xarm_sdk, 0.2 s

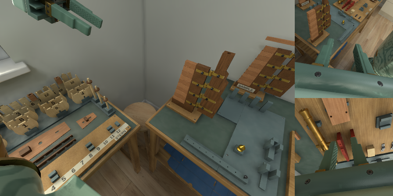R 537 -561 146, 5 20 -98, -97 24 0, 28. L 398 302 397, 24 -84 -49, -96 -28 0, 41. Base. Camera 183 40 481, 62 34 -71, 48 -88 0
right.set_servo_cartesian([537.0, -561.1, 145.5, -179.8, 12.0, -103.9])
right.set_gripper_position(217)
left.set_servo_cartesian([397.9, 302.0, 396.9, 179.7, -60.4, -73.8])
left.set_gripper_position(317)
base.move(0.0, 0.0, 0.0)

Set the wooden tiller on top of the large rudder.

right.set_servo_cartesian([537.0, -561.8, 145.1, -179.8, 12.0, -103.9])
left.set_servo_cartesian([397.5, 301.5, 397.5, 179.8, -60.4, -73.8])
base.move(16.3, -13.2, 0.2)
